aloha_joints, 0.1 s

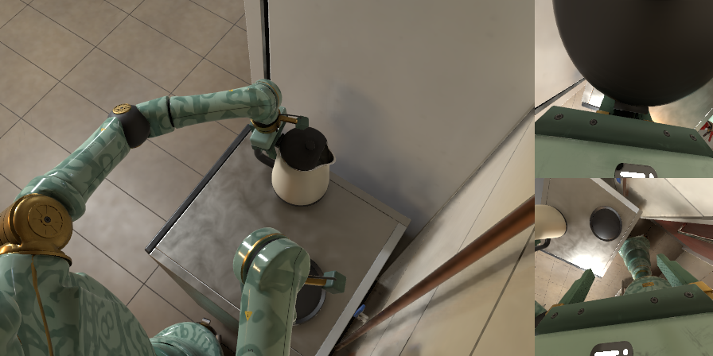R joints 119 -3 -94 71 -100 116 -145, 407 73 1380, 0 0 -100, 0 -100 0, 110. L joints 41 57 -34 73 100 -102 0, 482 490 1072, 13 -9 -99, -56 -83 1, 24. Torso joints 526. Camera 394 -62 2153, 5 40 -91, 99 -17 -2
[0.715, 0.990, -0.587, 1.267, 1.740, -1.785, -0.005, 0.22, 2.085, -0.049, -1.634, 1.240, -1.751, 2.025, -2.525, 1.00, 0.526]

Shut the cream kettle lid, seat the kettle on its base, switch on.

[0.723, 1.028, -0.568, 1.316, 1.786, -1.796, 0.018, 0.00, 2.084, -0.045, -1.632, 1.248, -1.752, 2.023, -2.520, 1.00, 0.526]
